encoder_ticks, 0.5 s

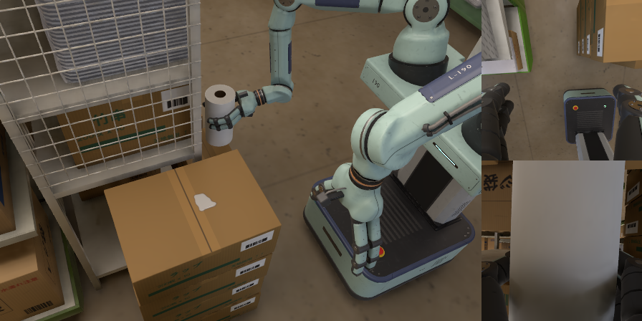R joints 48 80 -4 98 -6 -95 -76, 609 -494 561, 95 -16 -26, 17 99 0, 77, tips 0 -53 176, 15 48 178, -15 45 177. L joints -16 35 -18 95 -29 61 82, 613 235 904, 0 0 -100, 0 -100 0, 152, tips 0 92 177, 15 -91 178, -15 -91 178. Torso joints 449. Camera 1020 513 1633, -31 -55 -78, -91 41 7
2590,2958,1998,3162,1976,964,1178,77,0,-53,176,15,48,178,-15,45,177,1861,2444,1840,3131,1720,2747,2984,152,0,92,177,15,-91,178,-15,-91,178,449

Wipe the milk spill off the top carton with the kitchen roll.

2546,2819,2061,3388,2072,906,1107,56,0,-38,175,15,31,176,-15,33,176,1861,2443,1840,3131,1720,2746,2984,152,0,92,177,15,-91,178,-15,-91,178,449
